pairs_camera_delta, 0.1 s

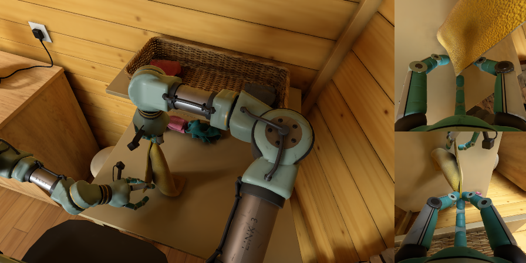R -134 15 695, -14 45 88, -59 -75 29, 0, tips 0 -8 148, 7 5 149, -6 4 148. L -186 210 841, 64 10 76, 71 -46 -54, 48, tips 0 32 147, 28 -16 147, -27 -16 147. Base. Camera 874, 7 -61 -79

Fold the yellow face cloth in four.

R: position x=+0 y=+0 z=+0 grip=+20 thumb thumb_x=+0 thumb_y=+21 thumb_z=-12 index index_x=-25 index_y=-15 index_z=-19 middle middle_x=+24 middle_y=-15 middle_z=-19 | L: position x=+0 y=+0 z=+1 rotation rx=+0.1 ry=+0.0 rz=+0.0 grip=-3 thumb thumb_x=+0 thumb_y=-3 thumb_z=+0 index index_x=-2 index_y=+1 index_z=+0 middle middle_x=+2 middle_y=+2 middle_z=+0 | base forward=+0 left=+0 turn_left=+0.0
